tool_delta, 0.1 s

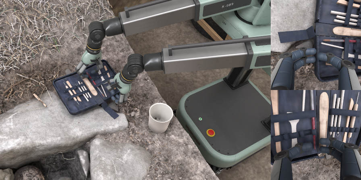R -137 971 760, -18 98 -13, -80 -22 -56, 16, tips 0 -17 130, 12 16 131, -12 16 131. L -19 983 655, -32 95 2, -54 -20 82, 1, tips 0 11 129, 12 -7 131, -12 -7 131. Camera 986, 6 81 58, 100 -8 0

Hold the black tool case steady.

R500499507501500501499t500500500i500500500m500500500 L500500500500500500499t500494497i500506496m500506496
